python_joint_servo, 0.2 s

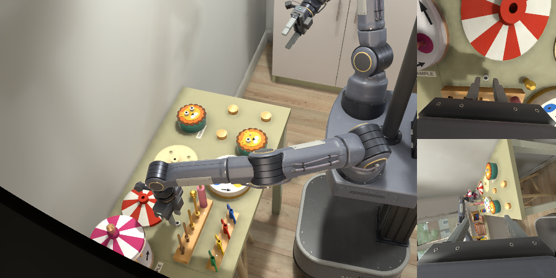R joints 34 14 -16 112 52 83 128, 371 -292 222, 39 85 -34, -14 -31 -94, 80. L joints 30 66 32 34 130 -84 -18, 617 444 47, -8 1 -100, -14 -99 0, 28. Torso joints 446. Camera 210 1127 1336, 23 -61 -76, -96 -25 -8
right.servo_j([0.599, 0.241, -0.276, 1.963, 0.904, 1.457, 2.237])
right.gripper.move(0.080)
left.servo_j([0.516, 1.152, 0.554, 0.599, 2.271, -1.474, -0.307])
left.gripper.move(0.028)
torso.move(0.446)

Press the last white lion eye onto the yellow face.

left.servo_j([0.530, 1.160, 0.553, 0.616, 2.265, -1.448, -0.304])
